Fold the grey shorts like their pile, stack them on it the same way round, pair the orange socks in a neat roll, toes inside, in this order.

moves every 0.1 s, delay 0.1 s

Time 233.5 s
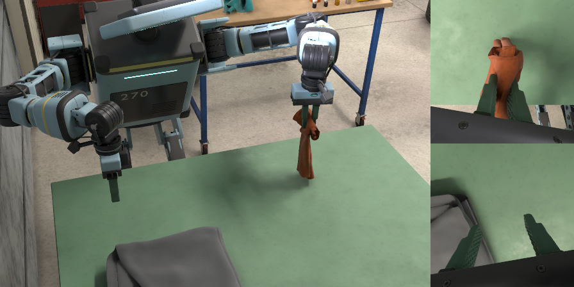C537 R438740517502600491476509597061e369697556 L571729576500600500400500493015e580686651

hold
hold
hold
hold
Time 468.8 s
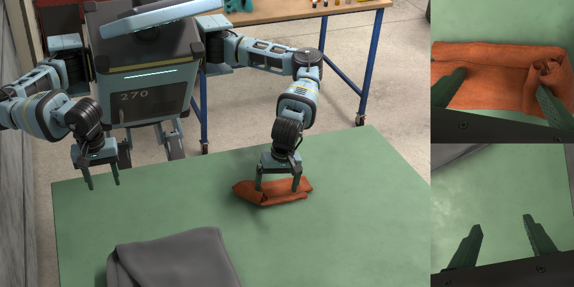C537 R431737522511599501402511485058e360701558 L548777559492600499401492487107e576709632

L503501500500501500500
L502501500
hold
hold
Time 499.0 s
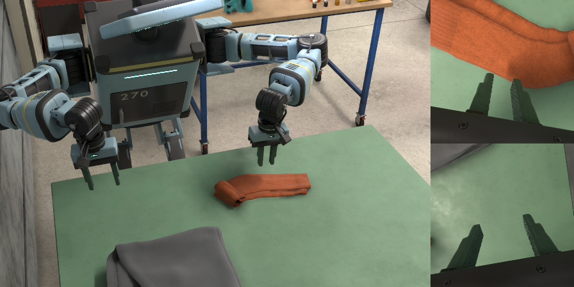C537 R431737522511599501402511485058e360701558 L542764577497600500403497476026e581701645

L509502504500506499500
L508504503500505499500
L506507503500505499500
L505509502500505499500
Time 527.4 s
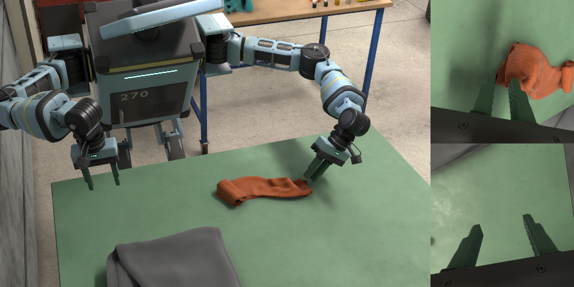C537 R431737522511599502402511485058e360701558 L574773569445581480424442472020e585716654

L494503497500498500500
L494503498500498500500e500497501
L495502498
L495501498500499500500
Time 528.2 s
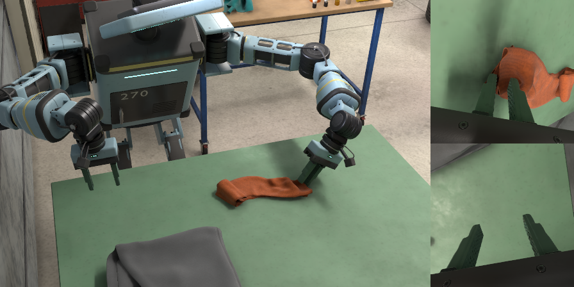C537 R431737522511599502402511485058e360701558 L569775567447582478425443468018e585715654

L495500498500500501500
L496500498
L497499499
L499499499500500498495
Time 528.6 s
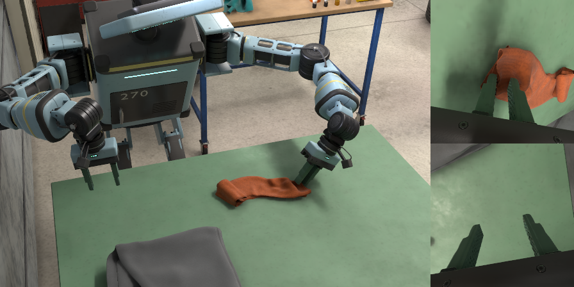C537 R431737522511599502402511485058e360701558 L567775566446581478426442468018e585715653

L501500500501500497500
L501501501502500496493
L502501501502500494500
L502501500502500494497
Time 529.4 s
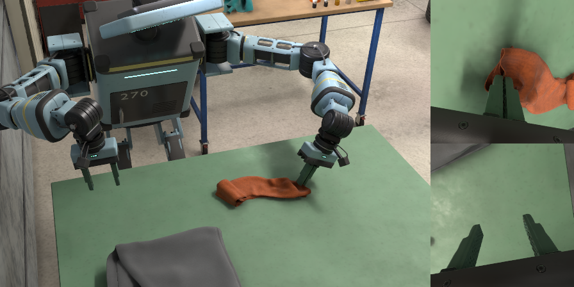C537 R431737522511599502402511485058e360701558 L568775566457589482418454465002e584713652

hold
L500500500
L500500501501500500504
hold
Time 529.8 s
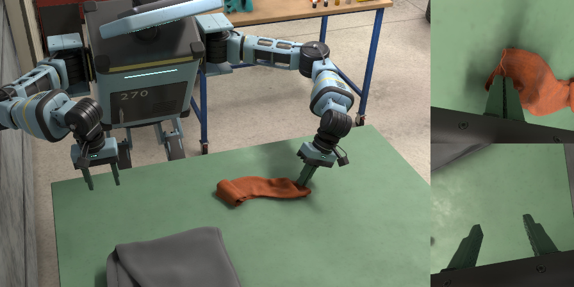C537 R431737522511599502402511485058e360701558 L568776566460590483417456465002e584713651

L500500500500500500500
hold
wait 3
L501498500499502502500
L503495501498505504500
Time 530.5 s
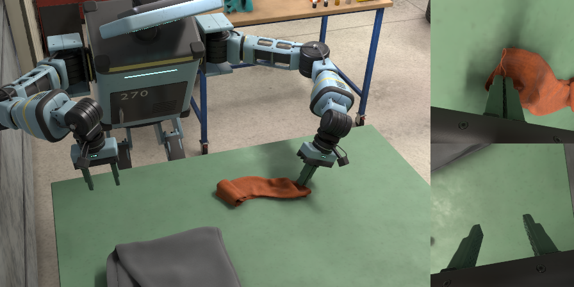C537 R431737522511599502402511485058e360701558 L568776566460590483417456465002e584713651

L504495501498506505500
L504496501499506504500
L503498501499506503500
L503499501499506503500
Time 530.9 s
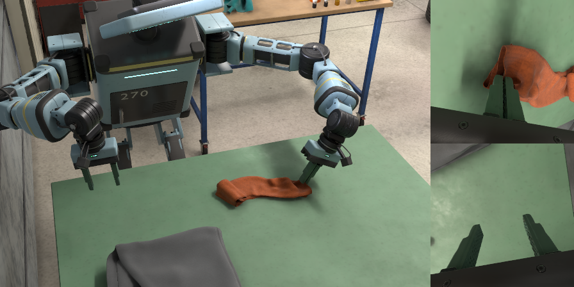C537 R431737522511599502402511485058e360701558 L570774567452586485418450474002e584714650

L504500501499507503500
L505500501499507503500
L505500500500507502500
L505500500500507502500e496498490
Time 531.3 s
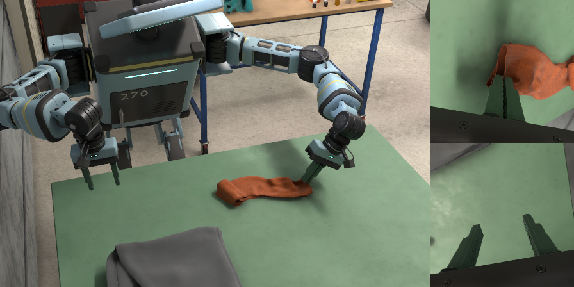C537 R431737522511599502402511485058e360701558 L571774567447584488418446482002e583715648

L504500500500508502500
L505499500500508502500
L505501500500508502500
L505501501500508502500
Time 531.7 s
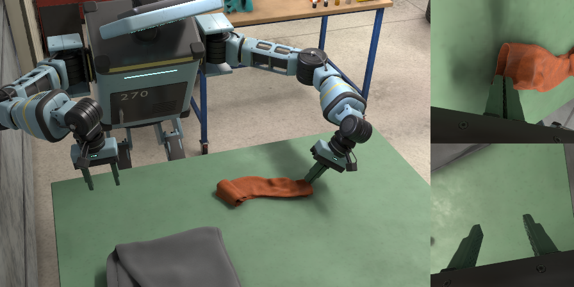C537 R431737522511599502402511485058e360701558 L574773567444582495418443491002e581715643

L505501500500508501500
L505501500500508501500
hold
L501500500500502500500
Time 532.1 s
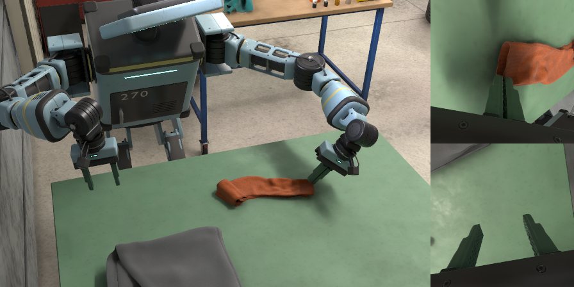C537 R431737522511599502402511485058e360701558 L576774567441581501419441501002e578717637

hold
hold
L500502502
L501503503
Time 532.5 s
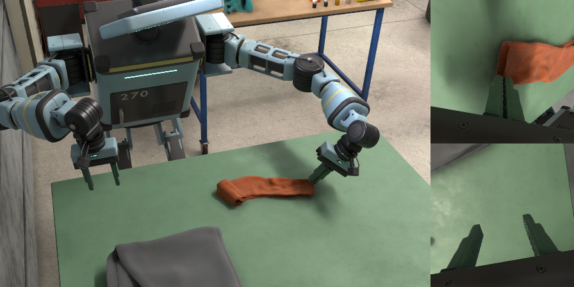C537 R431737522511599502402511485058e360701558 L576774567441581502419441503002e578717636

L502503504
L502503503
L501502502
L500501501500500500510
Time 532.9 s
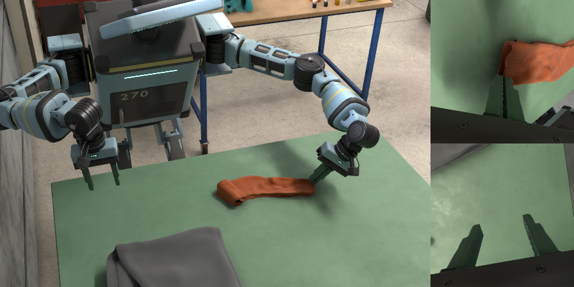C537 R431737522511599502402511485058e360701558 L577775569441581502419441503002e578717637

L500500501500500500508
L500500500
hold
L500500500500500500508
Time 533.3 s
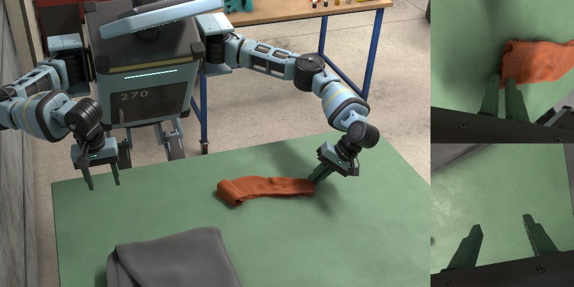C537 R431737522511599502402511485058e360701558 L577776569441581502419441503010e579717638

L500500500
hold
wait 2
L502499500
L505499500500499500503
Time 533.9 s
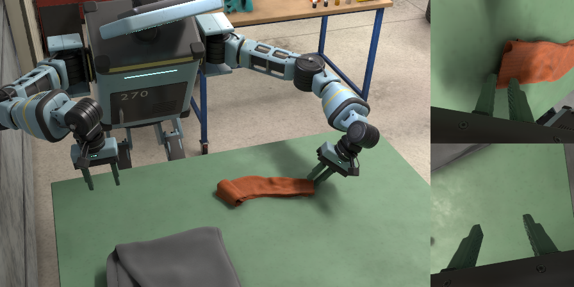C537 R431737522511599502402511485058e360701558 L577776569441581502419441503018e579717638

L508498500500499499500
L510497500500499498500
L509496499500498498500
L507495499500497498505
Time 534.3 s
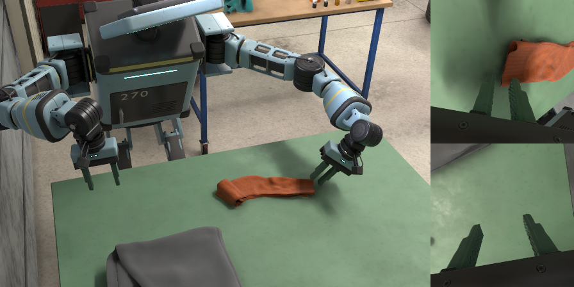C537 R431737522511599502402511485058e360701558 L580775569442582502418442502021e578717637

L503493500500497496500
L499490500500496495505
L496486500500495493500
L494482500501494491504
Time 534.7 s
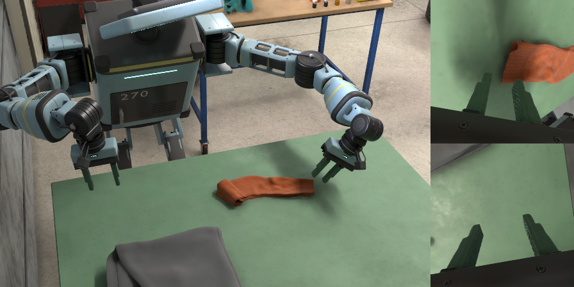C537 R431737522511599502402511485058e360701558 L581771569447585499415447497031e580715640

L492478499501493489500e506480515
L491478499501493489500
L494486500500496493500
L498495500
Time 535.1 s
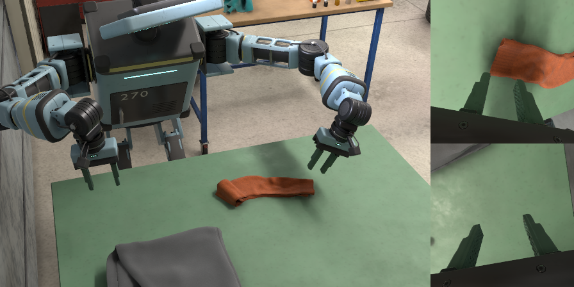C537 R431737522511599502402511485058e360701558 L578762568461592495409461488035e582707646

L500500500
hold
L497499500500499500503
L485496501501497498500
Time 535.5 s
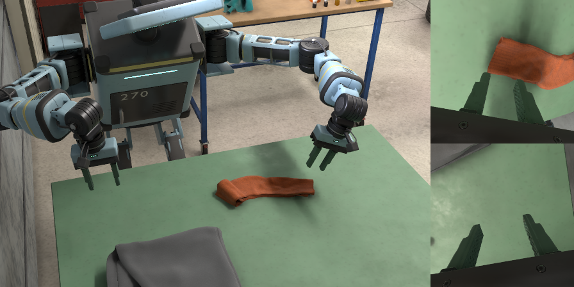C537 R431737521511599502402511485058e360701558 L578761569463593495408463487035e583706647

L471493502502494496500
L465492503502493495500
L466493502501492495503
Re500500499 L467495500501492495500e499491499
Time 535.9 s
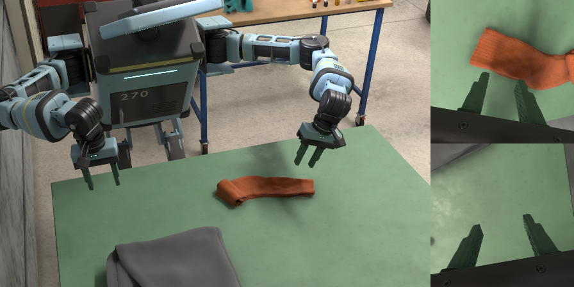C537 R431737522511599502402511485058e360701558 L567759569468595494408468479038e583705650

L468497499502493495500e497490495
L468497498502493494500
L469498497502492494503
L470498495502492494500
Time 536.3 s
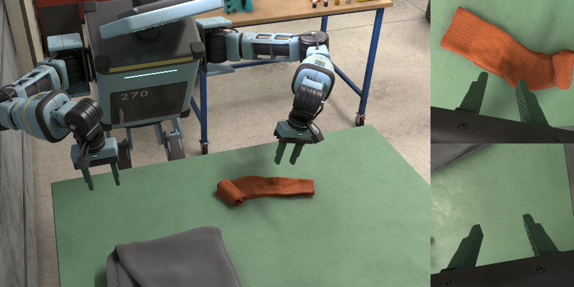C537 R431738522511599502402511485058e360701558 L553757569477597493408476468041e582701648

L471499495502492494500
L472499494502493494500
L473500493503493494500e486489476
L473501490503492493500e482487472
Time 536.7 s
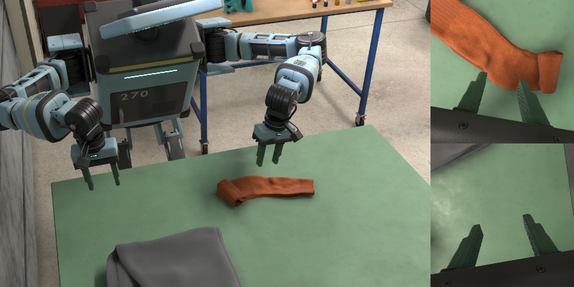C537 R431737522511599502402511485058e360701558 L540756566487599494411486457044e579698640

L472503488503491493500
L471505486504490493500
L471507484506489492500
L472509483506490492500
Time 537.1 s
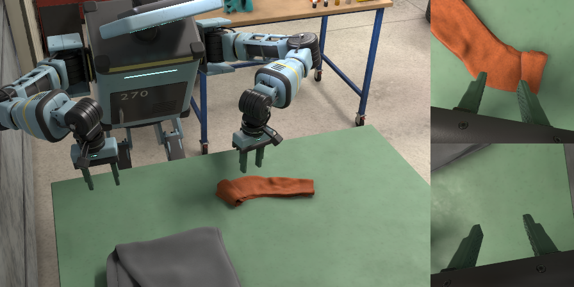C537 R431737522511599502402511485058e360701558 L527758561499600499417498445044e570694626

L473510483506490492497e464499465
L476510484506491493497e464500469
L479510486505492494500e467502474
L485511490504494495500
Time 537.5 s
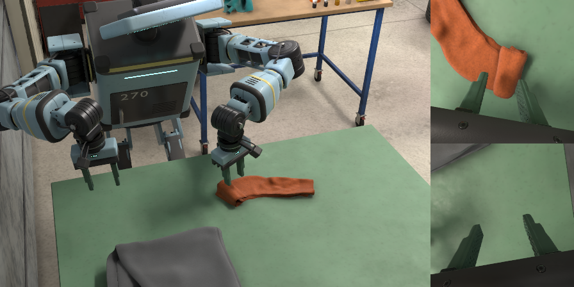C537 R431738522511599502402511485058e360701558 L515762554510599510427514433041e554693611

L491510494504496496500
L496510497503498497500
L499509498502500498500
L500508499501500498500
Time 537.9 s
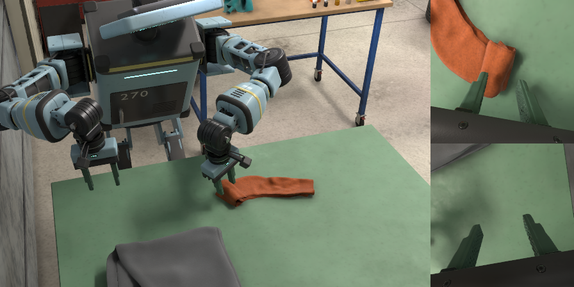C537 R431737521511599502402511485058e360701558 L511766551516597517433523430041e545696604

L499509500501500498500
L500509500
L501508500
L501508500501500500500
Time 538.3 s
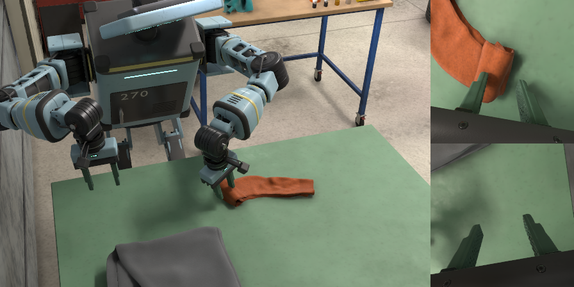C537 R431737522511599502402511485058e360701558 L511770551518597518433526430041e543698602

L500508500
L500508500
L500508500
L500507500
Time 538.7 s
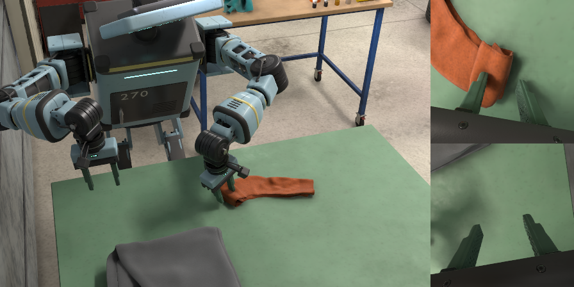C537 R431737522511599502402511485058e360701558 L511774551518596519433526430041e543700602

L500505500500500499495
L500502501501500499500
L501501501502500498494
L502501502503500497500
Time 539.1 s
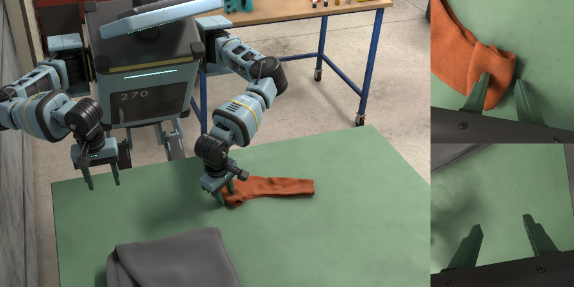C537 R431737522511599502402511485058e360701558 L511776551519596520433527431036e542701601

L502500502503500497494
L502500502503500497500
L502500502504500496496
L502500502504500496500
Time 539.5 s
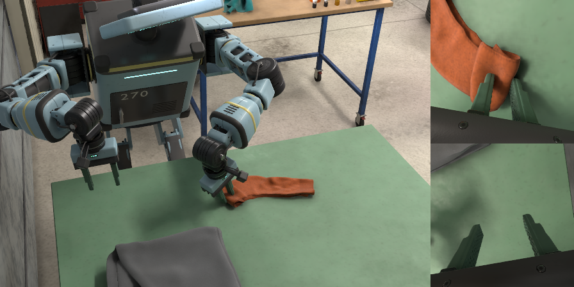C537 R431737522511599502402511485058e360701558 L512776552523594524435533432024e540702600

L502500502503500497497
L502499502503500497500
L502499502503500497496
L501500501503500497500
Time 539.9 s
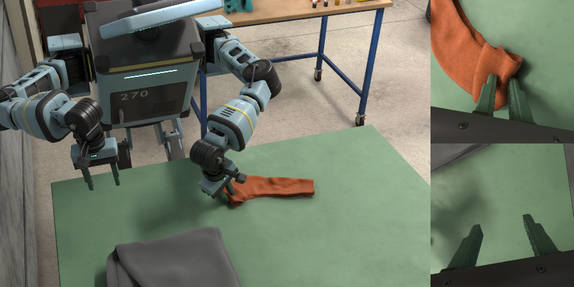C537 R431737522511599502402511485058e360701558 L513776553528591529437540434017e537702599

L501500501502500498495
L501500501502500498500
L501499501502500498497
hold
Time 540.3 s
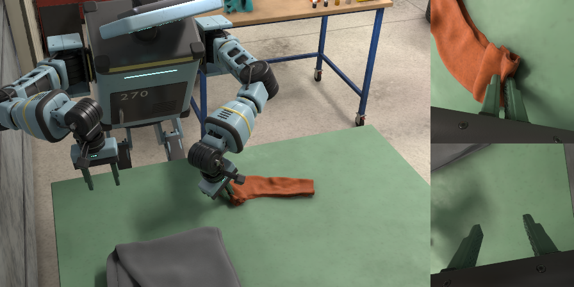C537 R431737522511599502402511485058e360701558 L513776553531589533438545436008e535703598

hold
hold
L501498501498501502497e506494503
L502495502496501504500e512489506
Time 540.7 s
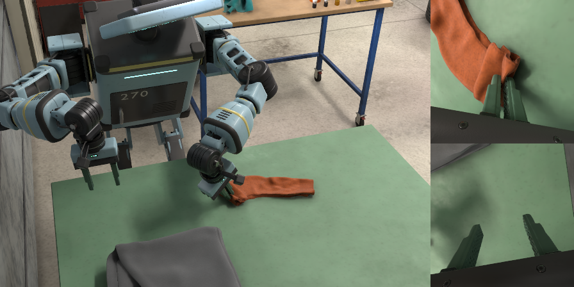C537 R431737522511599502402511485058e360701558 L513775553532589533438546436006e534703598

L503494503494502505500
L503495503494502506500
L503495503494503507500
L504495503493503508500
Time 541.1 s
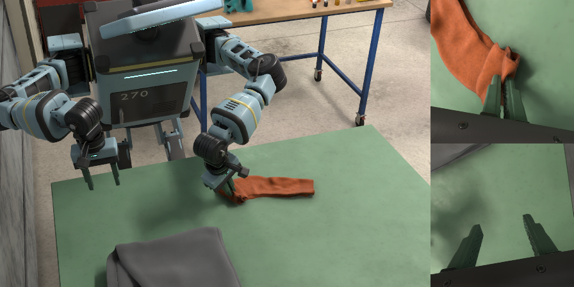C537 R431737522511599502402511485058e360701558 L514773554525594524433535434006e541699601

L504495504492504509504
L505495505491505510500
L506495505491507512500
L507495505491507513500
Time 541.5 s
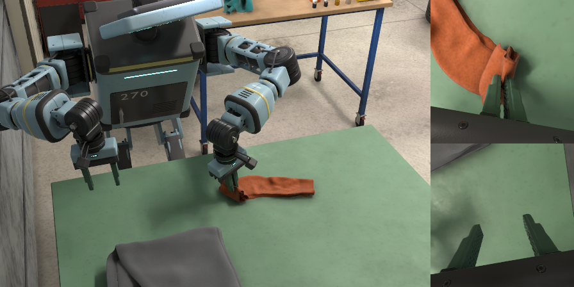C537 R431737522511599502402511485058e360701558 L516771556513599510425516436006e553697609

L507496505491507513500
L507497506490508513500
L507499505491508513500e527508529
L507500505492507514500e523509527
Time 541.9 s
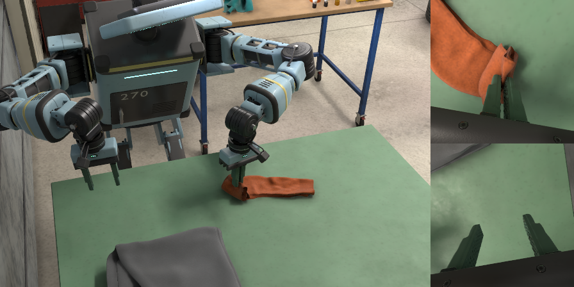C537 R431737522511599502402511485058e360701558 L519769559493600495417492445006e566699621

L507500504492507515500
L508500505492507515500
L508500505492507515500
L508500504493506514500
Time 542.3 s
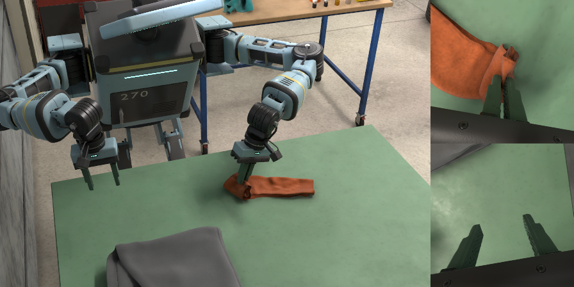C537 R431737522511599502402511485058e360701558 L523769561471595485416467456006e576704633

L505500502496504509500
hold
L499500500
hold
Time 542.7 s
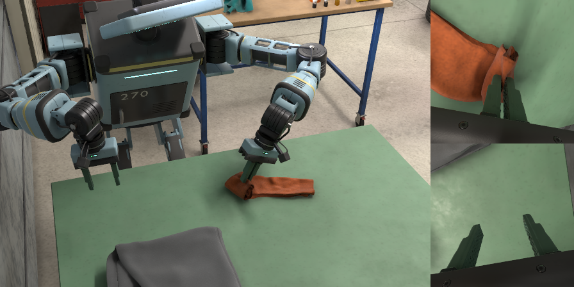C537 R431737522511599502402511485058e360701558 L525769561460590482419456462006e580709640

L501500500499500501500
L503501501497502505500
L505501502496505510500
L506501503496506512500
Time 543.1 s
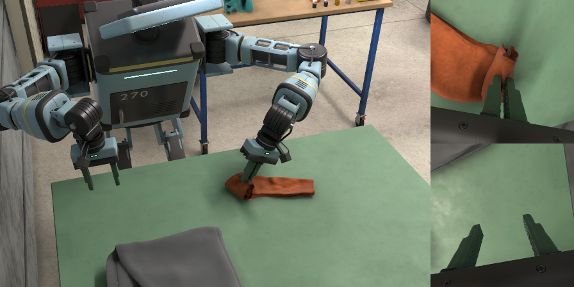C537 R431737522511599502402511485058e360701558 L525769562455587480420451465006e581710642

L505502503495506512500
L505502502496505512500
L505502502497505511500
L505502502497505510500
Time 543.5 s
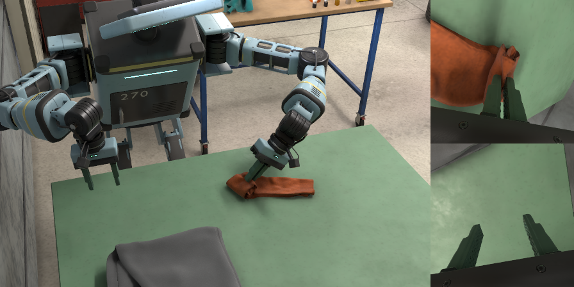C537 R431737522511599502402511485058e360701558 L528770563439576480428436475006e583716647

L505503502497504509500
L504503502497504509500e500507501
L504502502497504508500
L504502501498504508500
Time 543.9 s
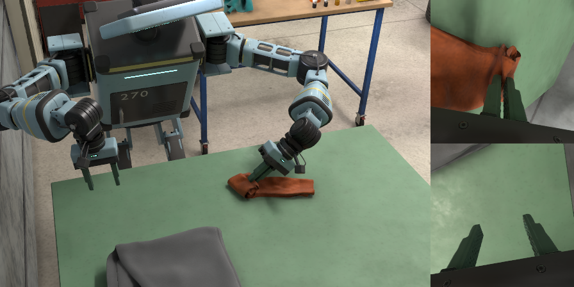C537 R431737522511599502402511485058e360701558 L530771564428566481436425483006e583720649

L504503501499504507500
L504504501499504507500
L504503500499504506500
L502502500499502504500
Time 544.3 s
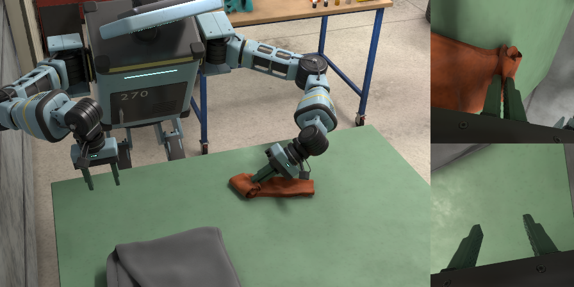C537 R431737522511599502402511485058e360701558 L532772564420558484444418488006e583723648

hold
L500500500500500500500
L500500500
hold
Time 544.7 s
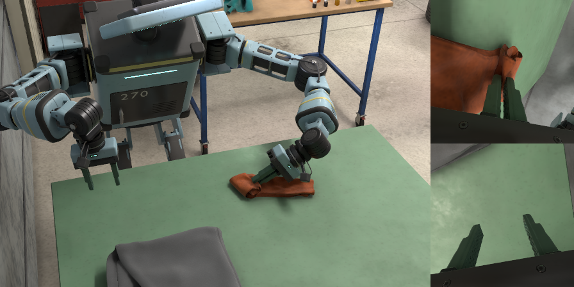C537 R431737522511599502402511485058e360701558 L532772564419556484445417489006e582725648

L500500500500500500510
L501500500
hold
L501499501500500500497
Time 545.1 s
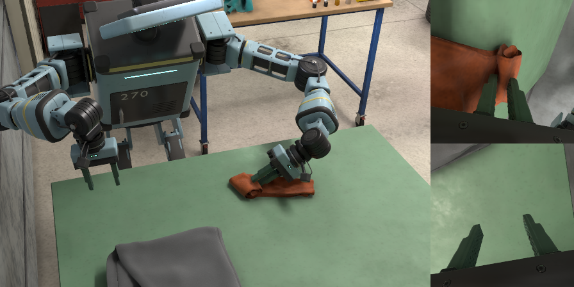C537 R431737522511599502402511485058e360701558 L532773564419556484445417489016e582725648

L501499501
L502499500500500500504
L502499500500500500508
L502498500
